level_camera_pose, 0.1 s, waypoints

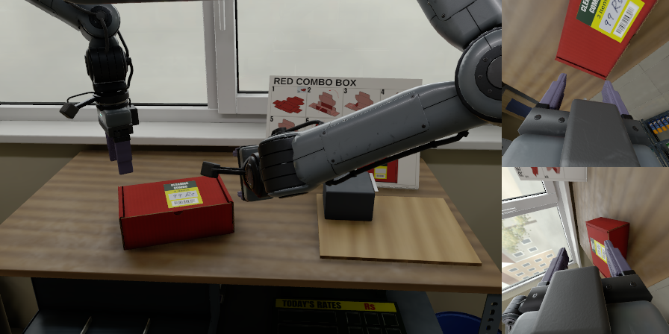R -20 382 833, -24 40 88, 11 91 -39, 70. L -283 383 904, 0 100 2, 48 1 -88, 70. Base. Camera 561, -1 41 91, 100 1 0
R495596458476540588511591461070 L429596476500600502548501412070 B500500500

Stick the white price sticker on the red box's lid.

R495596458476540588511591461071 L415591474500600500557500418070
